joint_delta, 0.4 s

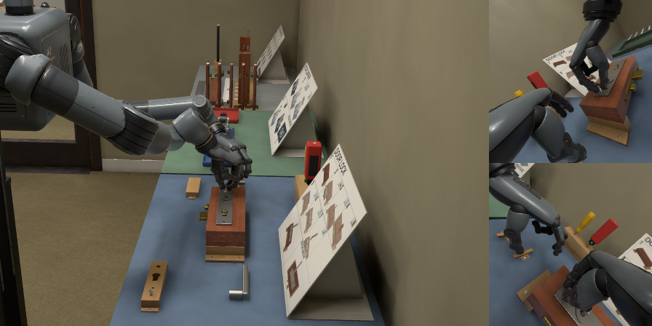R joints 63 9 -90 78 24 -63 87, 530 181 105, 1 0 -100, 96 27 1, 2, tips 17 37 124, 24 56 124, 6 55 125, -13 40 64. L joints 0 28 4 95 73 -59 -47, 547 292 89, 18 -32 -93, -76 56 -33, 64, tips 17 -6 124, 27 -87 125, 6 -87 124, -13 -40 67. Torso joints 798. Base. Camera 586 -1481 826, 0 93 -37, 100 1 3

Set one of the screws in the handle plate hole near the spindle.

R500499500498500501500511t500494500i500507500m500509500r500500500 L500500500500500500500501t500500500i500500500m500500500r500500500 B500500500
